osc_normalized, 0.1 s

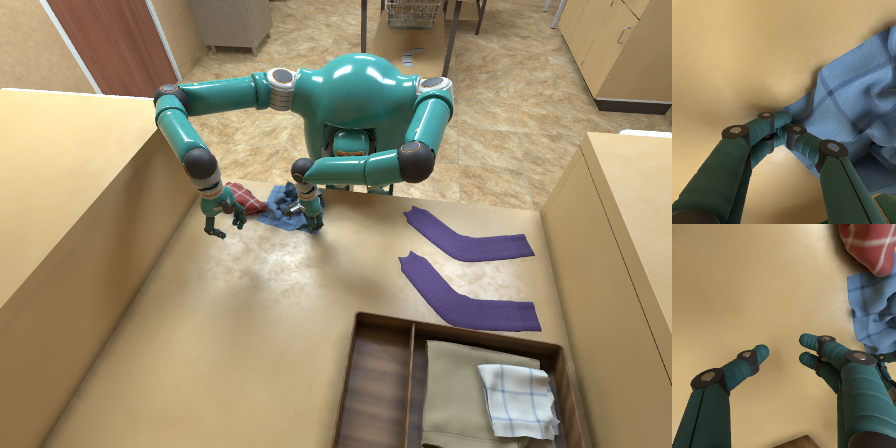R 485 -277 135, 0 0 -100, -87 49 0, 33, tips 0 -25 145, 12 25 147, -12 25 146. L 345 -86 16, 2 0 -100, -71 -71 -1, 0, tips 0 -1 143, 12 0 145, -12 0 145. Base. Camera 1015 179 878, -62 -17 -77, -21 98 -5

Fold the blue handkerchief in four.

[0.000, 0.000, 0.000, 0.000, 0.000, 0.000, 0.48, 0.000, 0.000, 0.000, 0.000, 0.000, 0.000, 0.000, 0.000, 0.000, 0.000, -0.001, 0.020, -0.005, 0.005, 0.000, 1.00, 0.000, 0.053, 0.028, 0.000, -0.047, 0.022, 0.000, -0.043, 0.020, 0.000, 0.000, 0.000]
